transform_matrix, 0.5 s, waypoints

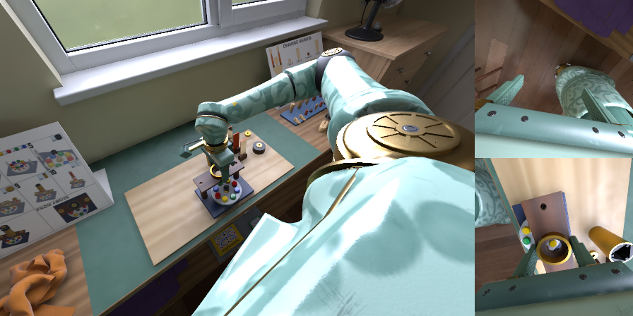R 397 -312 836, 0 0 -100, 97 -26 0, 59. L 243 297 673, 0 0 -100, 0 -100 0, 110. Base. Head -52 49. Camera 131 -62 1326, 40 -52 -76, -79 -61 0
right matrix: 0.262 0.965 0.002 0.397 0.965 -0.262 0.002 -0.312 0.003 0.001 -1.000 0.836; gripper: 0.059
left matrix: 1.000 0.000 -0.001 0.243 0.000 -1.000 0.000 0.297 -0.001 0.000 -1.000 0.673; gripper: 0.110
base: 0.000 0.000 0.000
head: -0.916 0.862

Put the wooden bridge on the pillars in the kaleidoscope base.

right matrix: 0.270 0.963 0.006 0.396 0.963 -0.270 -0.005 -0.312 -0.003 0.007 -1.000 0.825; gripper: 0.051
left matrix: 1.000 0.000 0.000 0.243 0.000 -1.000 0.000 0.297 0.000 0.000 -1.000 0.673
